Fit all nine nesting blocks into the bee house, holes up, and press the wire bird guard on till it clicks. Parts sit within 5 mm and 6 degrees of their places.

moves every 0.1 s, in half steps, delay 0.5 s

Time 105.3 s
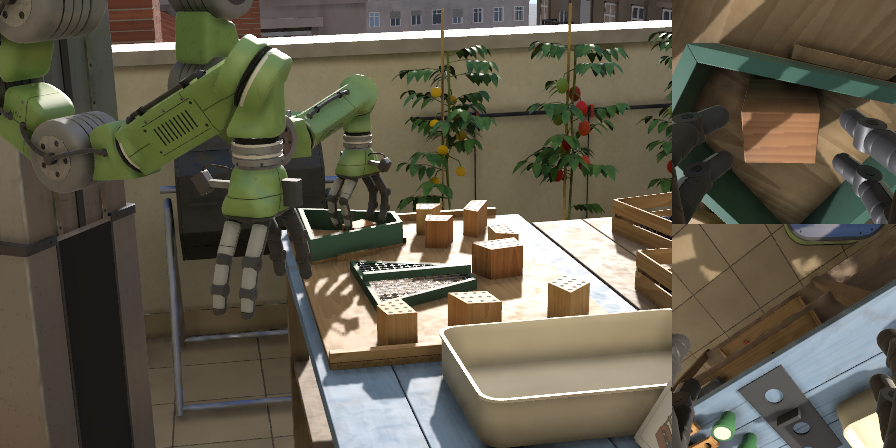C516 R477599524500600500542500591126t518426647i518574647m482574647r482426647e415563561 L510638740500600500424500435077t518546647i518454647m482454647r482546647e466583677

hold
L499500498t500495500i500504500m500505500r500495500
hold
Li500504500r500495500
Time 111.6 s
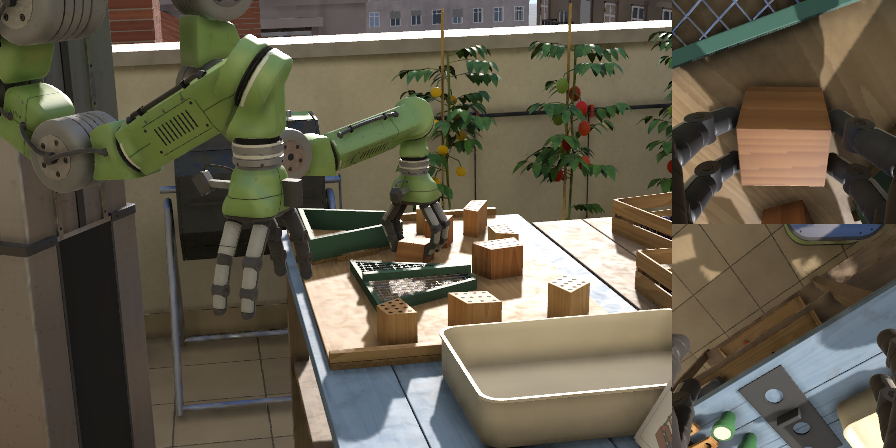C516 R477599524500600500542500591126t518426647i518574647m482574647r482426647e415563561 L537643712501600500415501553060t518537646i518462646m482462646r482538646e473586670

L490496507498560482500
L489500509497570478500
L488500510496576476500
L487498509498578475500
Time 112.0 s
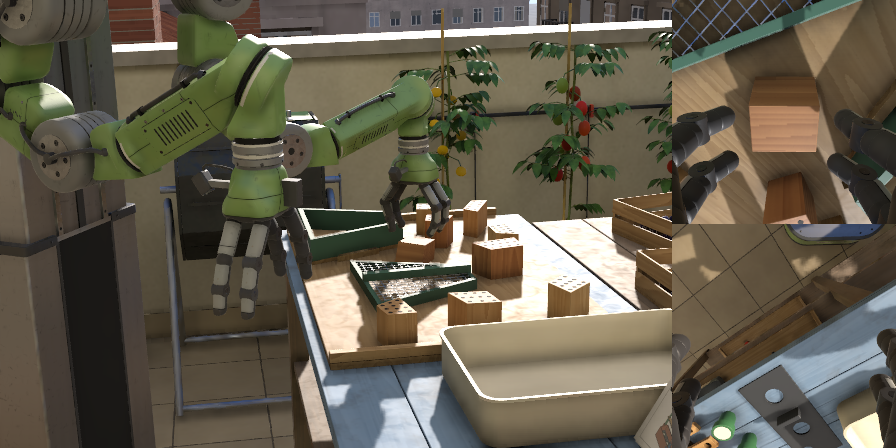C516 R477599524500600500542500591126t518426647i518574647m482574647r482426647e415563561 L537633713503600500419503558071t518543646i518457647m482457646r482543646e472585670

L489498509497578473500
Re500498500 L489500509497578473500e499510520
L489500509498576475500
L489502509497572478500
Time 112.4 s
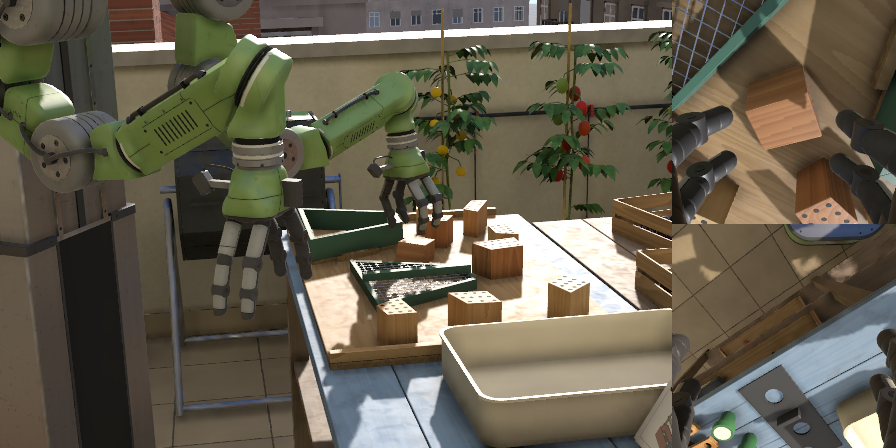C516 R477599524500600500542500591126t518426647i518574647m482574647r482426647e415563561 L536633714516599494453513587072t518544646i518456646m482456646r482543646e468587670

L491506508497562481500
L494512506498544487500
L494518502500524493500
L496514501499510496500
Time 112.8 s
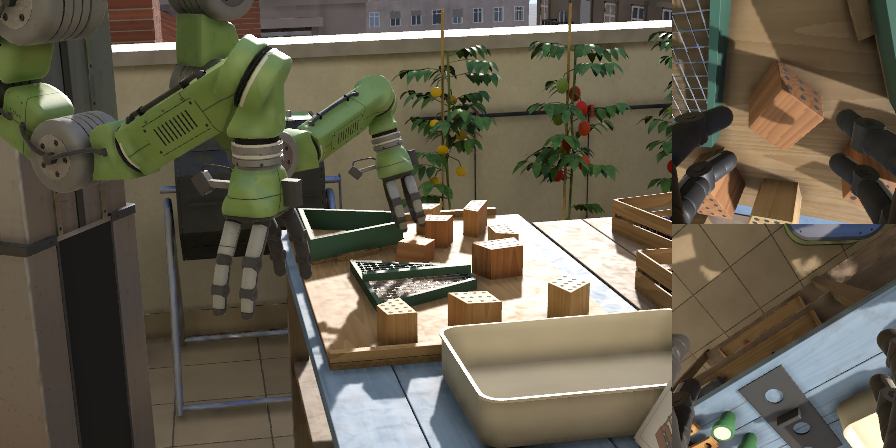C516 R477599524500600500542500591126t518426647i518574647m482574647r482426647e415562561 L534632716527594479510518598072t518544646i518456646m482456646r482543646e467589673

L497508499501504497500
hold
hold
hold
